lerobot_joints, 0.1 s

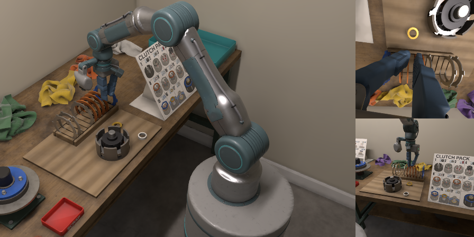R joints -6 38 87 2 56 0, 639 66 161, -1 3 -100, -8 100 3, 12. Torso joints 167. Base. Camera -407 745 1108, 52 -55 -65, -69 -72 5
{"j1.pos": -5.6, "j2.pos": 37.7, "j3.pos": 86.5, "j4.pos": 2.0, "j5.pos": 56.1, "j6.pos": -0.1, "grip.pos": 13, "t1.pos": 166.7, "forward.pos": 0.0, "left.pos": 0.0, "turn_left.pos": 0.0}

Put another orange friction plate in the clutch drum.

{"j1.pos": -5.1, "j2.pos": 45.0, "j3.pos": 73.2, "j4.pos": 0.3, "j5.pos": 61.8, "j6.pos": -6.6, "grip.pos": 13, "t1.pos": 166.7, "forward.pos": 0.0, "left.pos": 0.0, "turn_left.pos": 0.0}
